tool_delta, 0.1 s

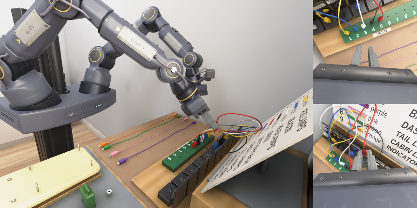R 200 220 451, 71 71 -5, -7 0 -100, 11. L 181 252 619, 10 95 -29, -94 0 -34, 16. Base. Camera 382, 2 34 94, 100 -7 0

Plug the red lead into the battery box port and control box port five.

R498496505500500500489 L483483491497484512500 B500500500
